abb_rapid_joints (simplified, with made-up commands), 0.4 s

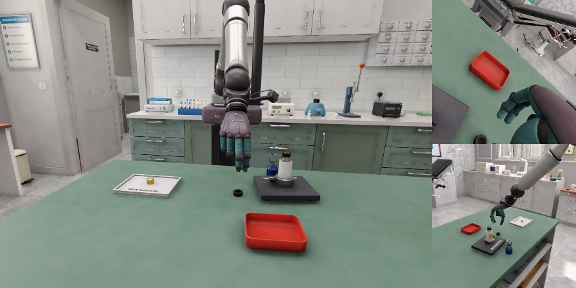R joints -12 42 -6 95 -1 6 7, 643 89 931, 0 0 -100, 100 5 0, 35, tips 15 21 124, 24 71 125, 7 72 125, -10 40 66, -21 39 59. Torso joints 718. Camera 1222 89 1131, -96 -11 -25, -11 99 1
MoveAbsJ [-12.4,41.9,-5.6,95.1,-1.0,6.0,7.3], v10, fine, tool0;
g_MoveTo 35.3;
Set_thumb [15.0,21.5,124.2];
Set_index [23.8,71.3,124.9];
Set_middle [6.8,72.2,125.5];
Set_ring [-9.7,40.1,65.7];
Set_little [-21.2,38.9,59.2];
Set_torso [718.2];

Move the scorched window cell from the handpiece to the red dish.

MoveAbsJ [-30.0,35.5,-16.6,95.5,-1.0,14.1,17.2], v300, fine, tool0;
Set_thumb [14.9,21.6,124.2];
Set_index [23.8,71.4,124.9];
Set_middle [6.7,72.6,125.5];
Set_ring [-9.7,40.5,65.5];
Set_little [-21.0,38.8,59.0];
